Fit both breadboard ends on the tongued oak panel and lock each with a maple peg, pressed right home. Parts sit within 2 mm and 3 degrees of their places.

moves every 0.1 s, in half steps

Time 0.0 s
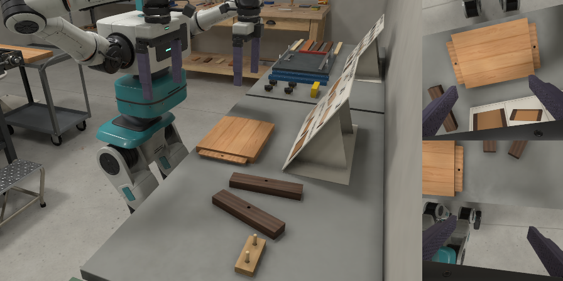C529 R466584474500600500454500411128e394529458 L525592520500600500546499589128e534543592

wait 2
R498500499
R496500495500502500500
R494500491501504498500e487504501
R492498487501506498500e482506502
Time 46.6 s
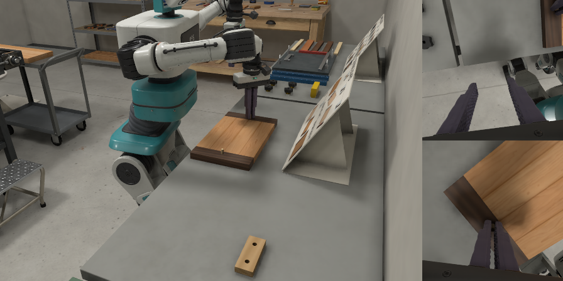C529 R534644560500600500407500464007e517558489 L522609617500600500459500409054e511559690

hold
R500500500
hold
R501498498500500500530
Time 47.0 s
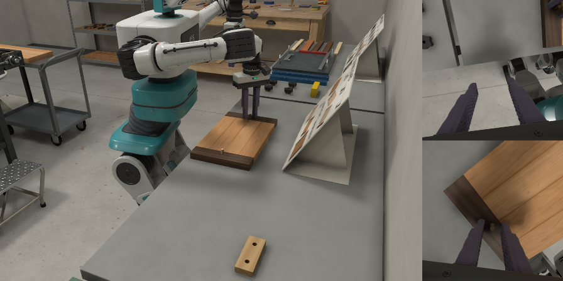C529 R534644560500600500407500463030e517558489 L522609617500600500459500409054e511559690

R500490500
R500478500
R498460499
R494442501
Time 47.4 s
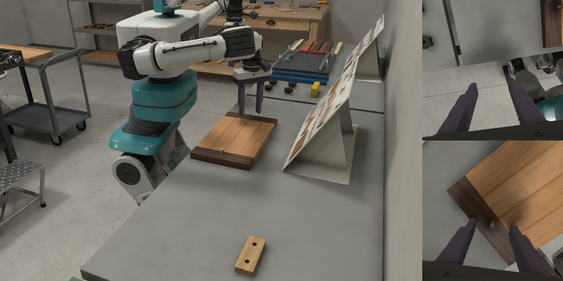C529 R534639560500600500407500463060e516556488 L522609617500600500459500409054e511559690

R479428506
R467424509
R456436512
R455452513
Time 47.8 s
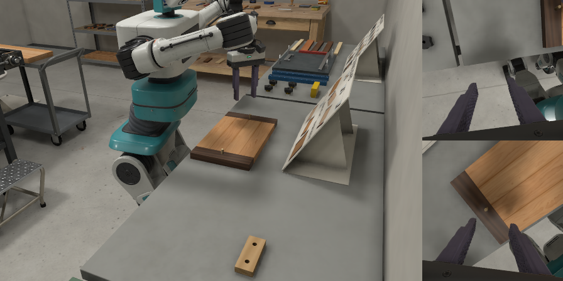C529 R527624561500600500407500464060e514547487 L522609617500600500459500409054e511559690

R465470510
R478484504
R491492503
hold
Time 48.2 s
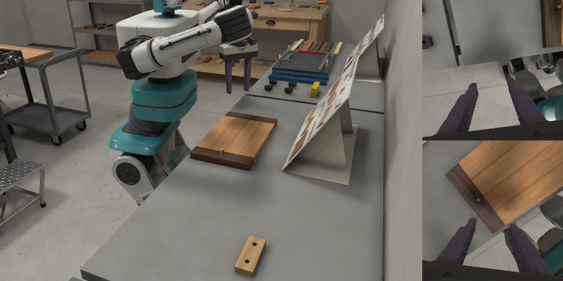C529 R522619563500600500407500463060e513544488 L522609617500600500459500409054e511559690

R500500500
hold
hold
hold
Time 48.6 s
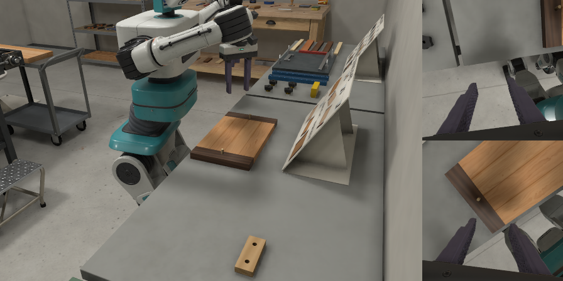C529 R522619563500600500407500463060e513544488 L522609617500600500459500409054e511559690

hold
hold
hold
hold
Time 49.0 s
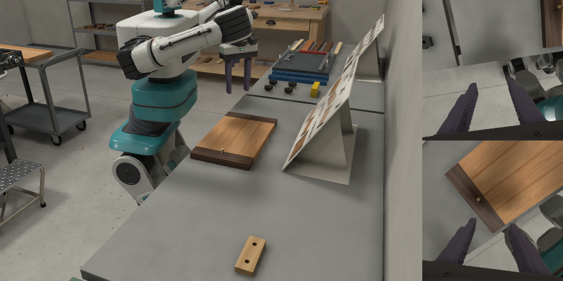C529 R522619563500600500407500463060e513545488 L522609617500600500459500409054e511559690

done
